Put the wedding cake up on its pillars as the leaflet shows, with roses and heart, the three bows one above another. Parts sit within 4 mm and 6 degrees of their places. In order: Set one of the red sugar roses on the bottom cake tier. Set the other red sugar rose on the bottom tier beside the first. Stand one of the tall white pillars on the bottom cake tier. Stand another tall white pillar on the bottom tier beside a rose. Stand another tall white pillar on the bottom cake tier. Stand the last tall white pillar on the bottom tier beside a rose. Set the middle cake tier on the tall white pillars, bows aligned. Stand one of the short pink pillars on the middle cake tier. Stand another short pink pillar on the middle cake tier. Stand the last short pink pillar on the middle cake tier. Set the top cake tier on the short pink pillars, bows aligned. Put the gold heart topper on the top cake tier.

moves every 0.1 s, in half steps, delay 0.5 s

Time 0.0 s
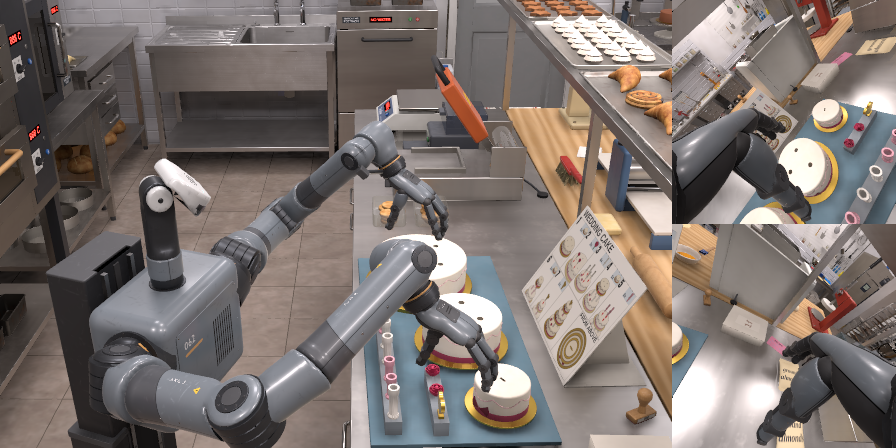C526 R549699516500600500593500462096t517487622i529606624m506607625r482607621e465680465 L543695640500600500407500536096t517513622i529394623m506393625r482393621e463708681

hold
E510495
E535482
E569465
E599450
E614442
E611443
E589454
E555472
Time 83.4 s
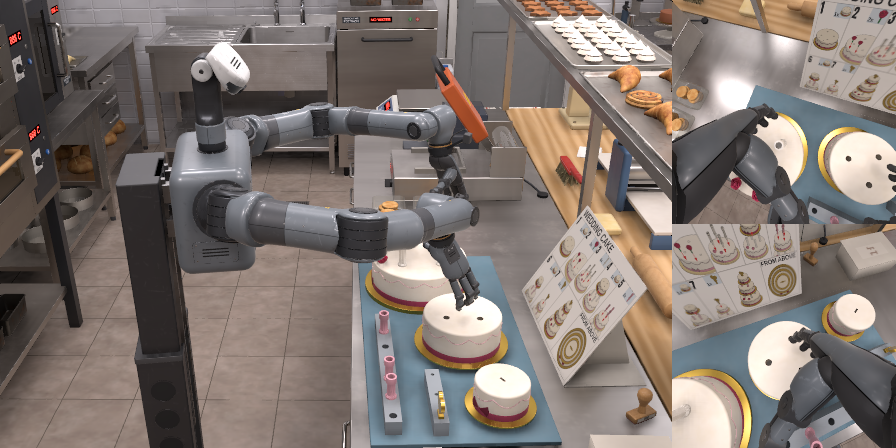C526 R565732649487576564555559441096t517463606i532630606m506631607r480630604e509659561 L570709694477577440451438439096t517537606i532370606m506369607r479369604e489670752

R514506461507534514500 L515570449492482508500
R512512461507534514500 L513574451492484508500
R512530463509532516500 L514576455494486506500
R512554465509530514500 L512576463496488504500
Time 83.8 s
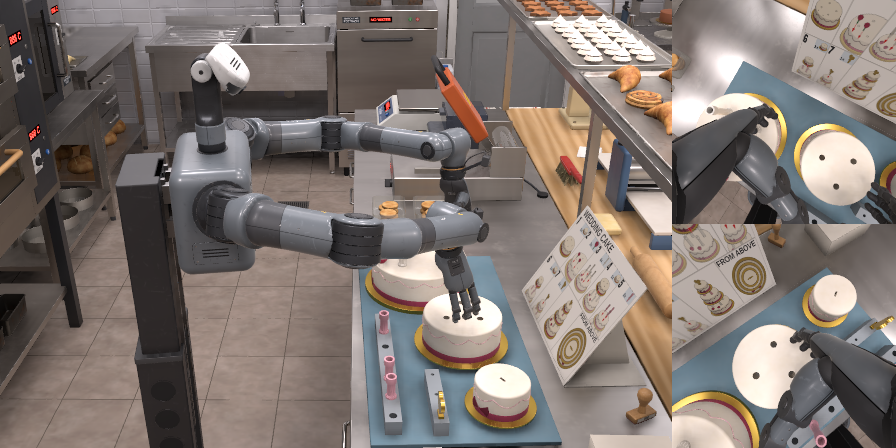C526 R569733640497570571531569434096t517463606i532630606m506631607r480630604e507660557 L575719678481570432469430436096t517537606i532370606m506369607r479369604e496676741

R511574473505522510500 L509568475498492504500
R507578484502514506500 L503558490498496502500
R502560494 L500542498
R498534500500502500500 L498526502500498498500
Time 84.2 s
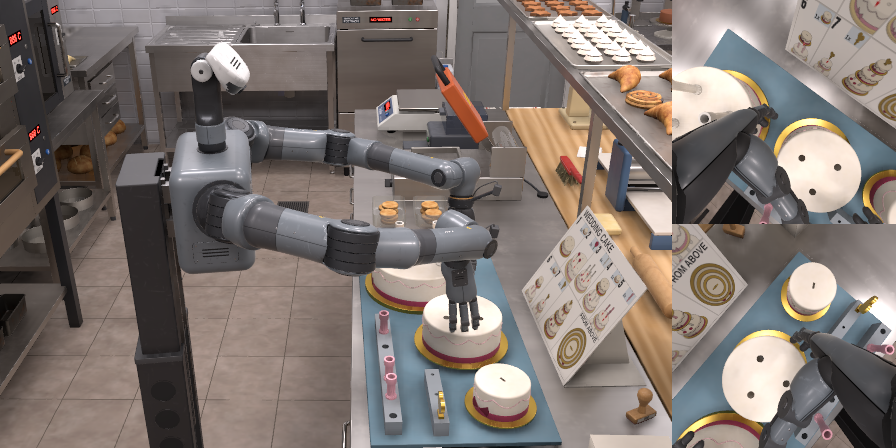C526 R572735632508566575507575434096t517463606i532630606m506631607r480630604e505661554 L579735666485565425482424437096t517537606i532370606m506369607r479369604e500682730

R498516502 L498512500
R498510500 L498506500
R500506500 L500502500
L500502500
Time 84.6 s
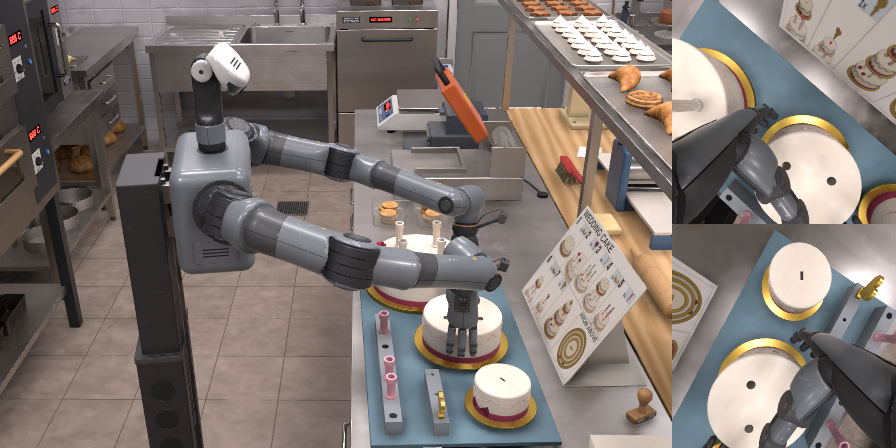C526 R575749626515563576489578438096t517463606i532630606m506631607r480630604e505669554 L580750660487563423489422438096t517537606i532370606m506369607r479369604e501688721

R500502500
L500500502
hold
hold
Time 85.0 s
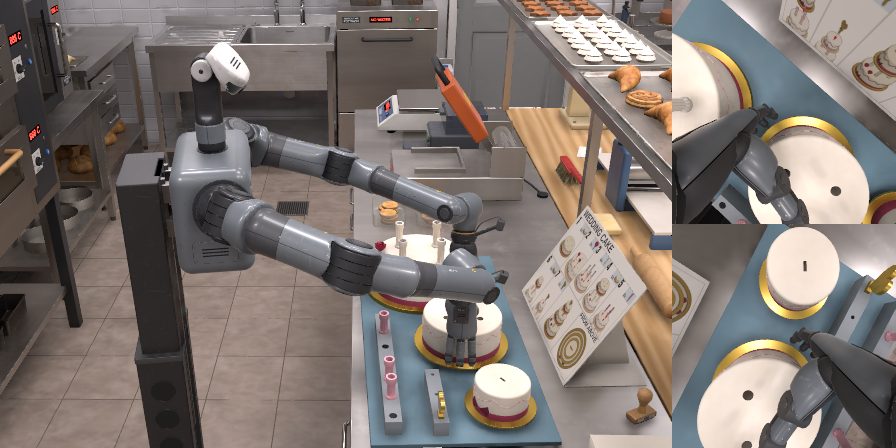C526 R575754626516563576489578438096t517463606i532630606m506631607r480630604e505672554 L580753660489563423488422438096t517537606i532370606m506369607r479369604e500690721

L500500498
hold
hold
hold
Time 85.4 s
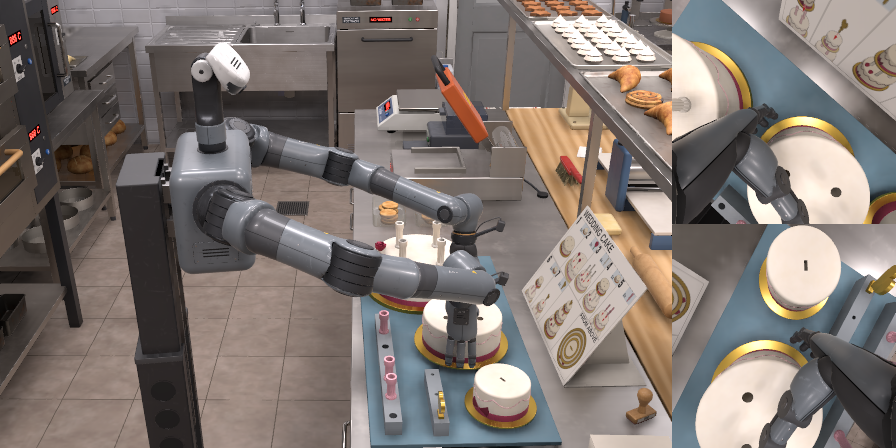C526 R575755626516563576489578438096t517463606i532630606m506631607r480630604e505672555 L580754660489563423488422438096t517537606i532370606m506369607r479369604e500690721

R498516500 L500518500
R498532498 L500538498
R498538500 L500544496
R500532504 L500534494
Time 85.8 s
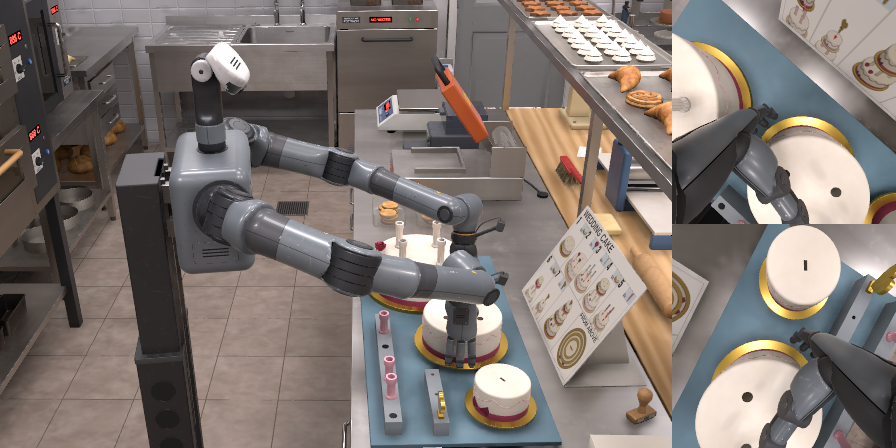C526 R575755626516563576489578438096t517463606i532630606m506631607r480630604e505672555 L580754660489563423488422438096t517537606i532370606m506369607r479369604e500690721

R503520510502500500500 L497520490498500500500
R503506516504500500500 L497508484
R501500518508500498500 L497502482494500502500
R503500514510500497500m500500501 L497502484488500503500
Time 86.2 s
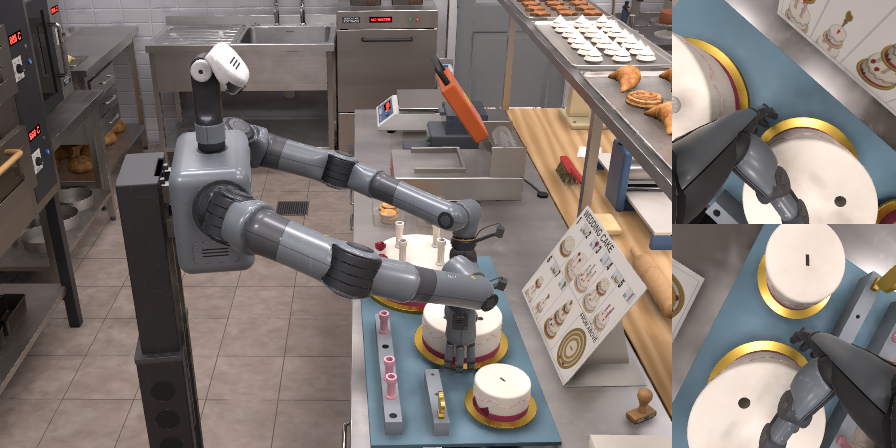C526 R574758626516563576489578438096t517463606i532630606m506631607r480630604e505674555 L580758660489563423488422438096t517537606i532370606m506369607r479369604e500692719

R505500512512500497500i500499501 L497500486486500503500m500502502
R505500514514500497500m500498504 L497500486484500503500
R505500514516500497500 L499502486484500503500m500505504
R503500514516500497500i500497503m500495505 L499502484486500503500i500502502m500506505r500503502e500500500
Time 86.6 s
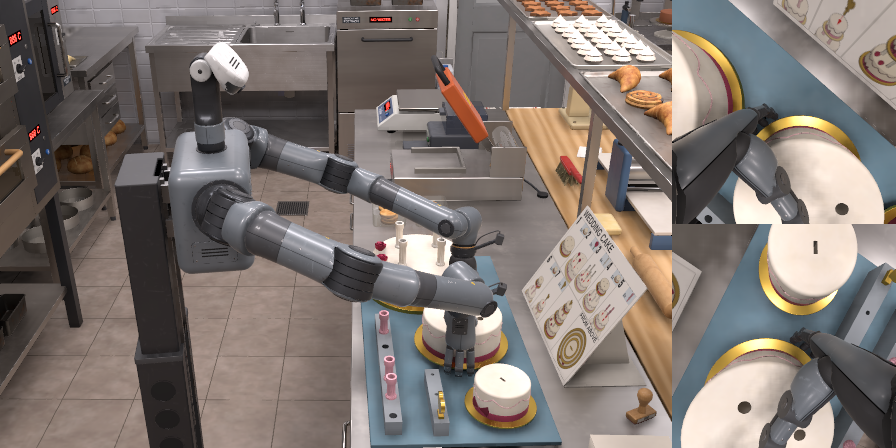C526 R575762628516562577489578439096t517463606i532630606m506632606r480630604e506676557 L580762658489563423488422438096t517537606i532370606m506368606r479369604e500693716

R503502516514498497500i499496503m500493506 L499504482486500503500i500503502m500507506
R503504516514498497500i499495504 L497504484486500503500m500508506
R503502516516500495500i499494504m500491507 L497502484486500503500i500504503m500509507r500504503
R503502518516500495500i499494504m500491507r500498501 L497502482486500503500m500509507
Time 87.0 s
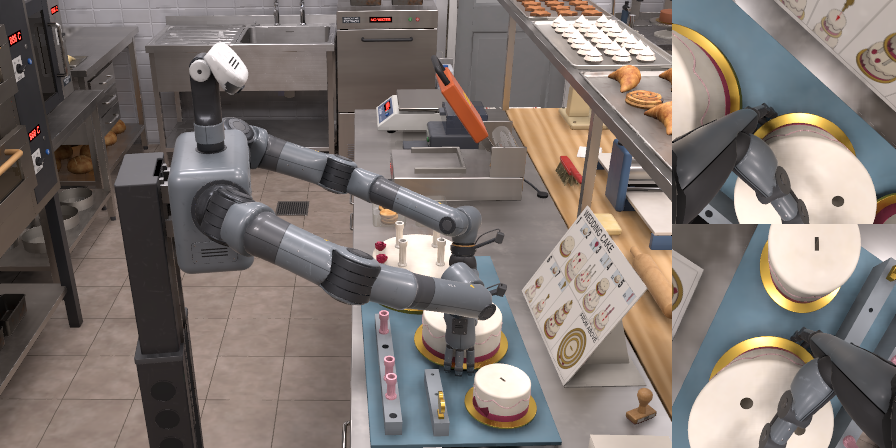C526 R575761628517558579489581443096t517463606i532632604m506635604r479631603e505677556 L580761658488558419489418443096t517537606i532368605m506365604r479367602e500694716

R503502518516500497500i499493505m500490508 L497502482484500503500m500510507r500504503
R503502518516498497500r500498502 Li500504503r500504503
R503500520516498497500i499493505m500489508 L497502480484500503500m500511507r500505503
R503500520518500495500m500489507 L497500478484500503500m500511507
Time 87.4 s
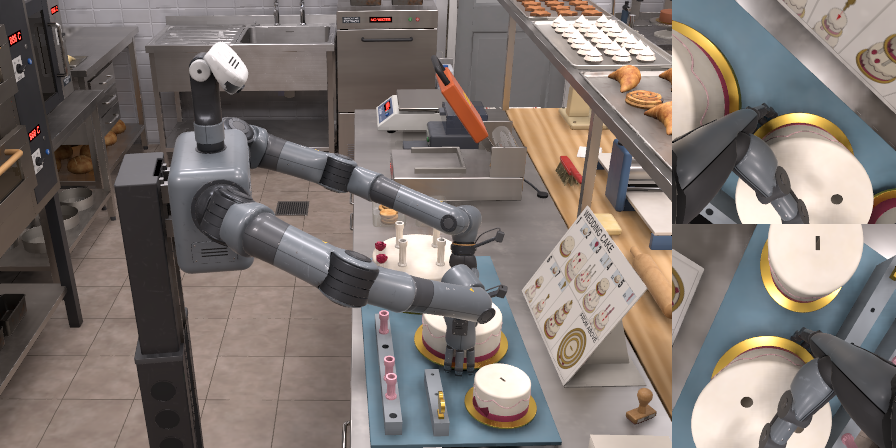C526 R575761628517556581490583445096t517463606i532633604m506635605r479632603e504678555 L580761658488555418490417446096t517537606i532369605m506365605r479367602e500693716

R503500522518500495500i499493505m500489507 L497500478484502503500i499504503m500512507r500504503
R503500522518498495500m500489507 L497500478484502503500m500512507r500504503
R503498522518498497500i499493504m500489507 L497498478484500503500m500512507
R503498524518500497500m500488507r500499500 L497498478484500501500
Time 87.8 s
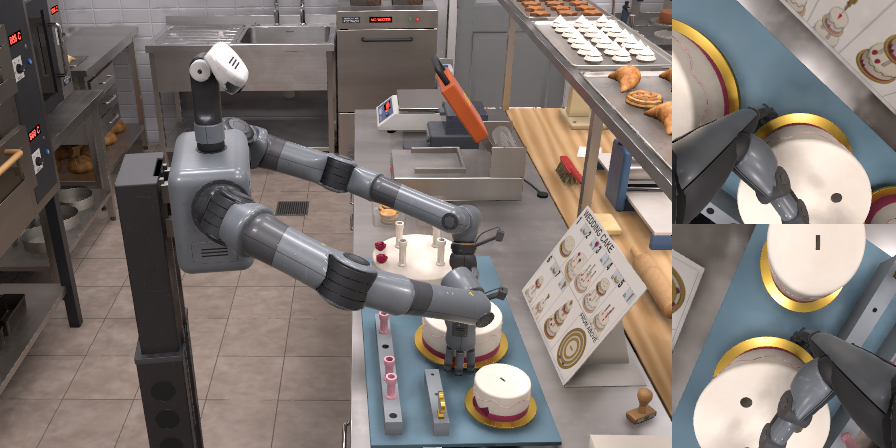C526 R575760627517553583490585448096t517463606i532631605m506634606r480631604e503678554 L580760658488553416491415448096t517537606i532369606m506366606r479368603e500693717

R501496524518500495500i499493504 L497496478484500501500m500512508
R501496524 L497496478484500503500i499504503
R501496524518498495500 L497496478484500503500m500513508
R501494524518498497500m500488507 L495496478484502501500m500513507
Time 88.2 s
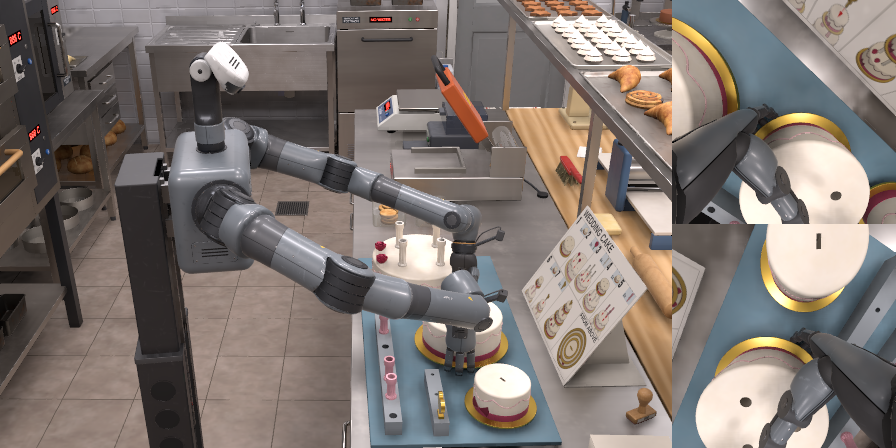C526 R575760627518550585491586451096t517463606i532630606m506633607r480630604e502679552 L580760658487550414491413451096t517537606i532370606m506367606r479369604e500694717

R501494524518500497500i499493505 L495496476484502501500
R501494526518500495500 L495494476484500503500
R501492526518500495500m500488507r500500501 L495494474482500503500m500513506
R502492528518498495500 L495494474
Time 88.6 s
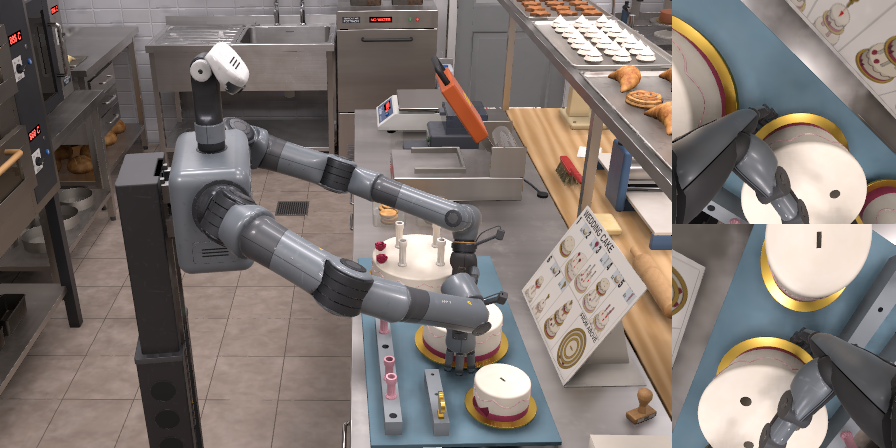C526 R575760627518548586491588453096t517463606i532630606m506632607r480630604e501680551 L580760659487547413492412454096t517537606i532370606m506367607r480370604e499694717

R502492528518498495500 L495492474484502501500m500513506
R502490528518500495500m500488507 L495492476484502501500i499505503
R501490526518500495500 L495490478484500501500
Rr500497502 Lr501505504
